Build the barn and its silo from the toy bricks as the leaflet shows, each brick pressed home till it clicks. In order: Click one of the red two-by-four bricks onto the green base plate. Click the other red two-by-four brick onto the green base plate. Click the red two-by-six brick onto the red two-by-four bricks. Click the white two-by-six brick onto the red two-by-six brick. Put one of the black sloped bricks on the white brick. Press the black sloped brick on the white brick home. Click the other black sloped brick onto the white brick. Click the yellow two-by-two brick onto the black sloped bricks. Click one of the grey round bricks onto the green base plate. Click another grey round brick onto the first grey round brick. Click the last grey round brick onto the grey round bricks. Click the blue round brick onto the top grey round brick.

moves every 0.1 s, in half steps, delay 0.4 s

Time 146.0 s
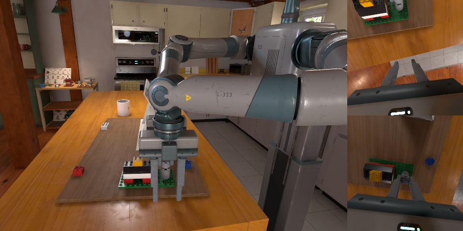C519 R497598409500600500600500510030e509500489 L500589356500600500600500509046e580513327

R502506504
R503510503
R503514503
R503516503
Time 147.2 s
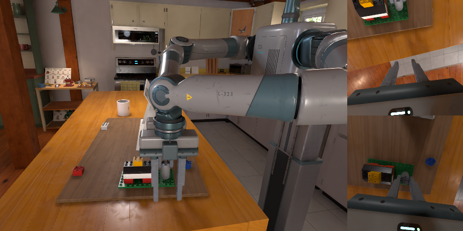C519 R497600409500600500600500509030e509502489 L500589356500600500600500509046e580513327

R503502503500500500516
R503500503
R503498503
R502488504
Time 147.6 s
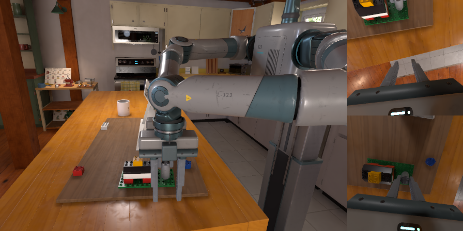C519 R497600409500600500600500509030e509502489 L500589356500600500600500509046e580513327

R502470504
R500450506 L505496507
R489424512 L508498527500504500500
R474406522 L515500552500508500500
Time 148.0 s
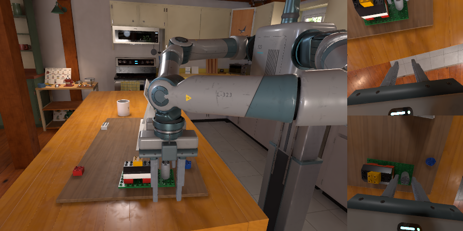C519 R497600409500600500600500509046e509502489 L500589356500600500600500509046e580513327

R448396542 L523500587500514500500e483502509
R424398558 L530502615500520500503
R407406572 L535502636500526500500
R398414578 L538502644500530500500
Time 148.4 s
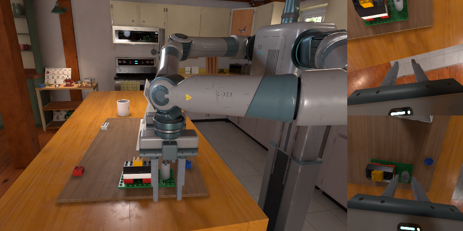C519 R496593409500600500600500509046e508498490 L500589356500600500600500509046e580513327

R393422581 L538502644501532499500
R396432581 L540504646501534499500
R403448576 L540504646501534499500e434516548
R415466566 L540506646500534500500e429518557
